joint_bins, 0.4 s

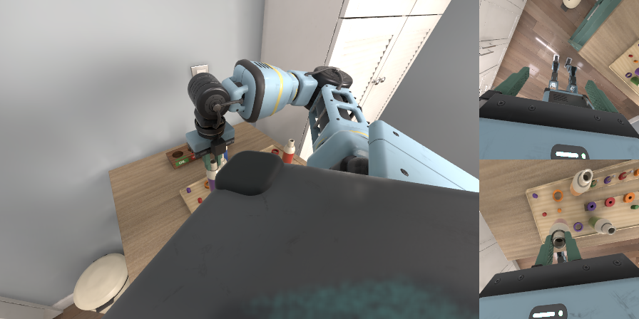R joints 125 78 -100 135 -87 93 81, 336 -342 1086, 13 -6 -99, -40 -91 0, 23. L joints 125 32 -69 110 120 -113 87, 340 132 1274, 0 0 -100, 0 -100 0, 110. Torso joints 490. Base. Head -60 42. Camera 91 -72 1421, 37 -64 -67, -87 -50 0

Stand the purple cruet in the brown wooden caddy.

132 122 140 67 133 144 74 0 128 128 128 128 128 128 128 255 128 128 128 128 128 128
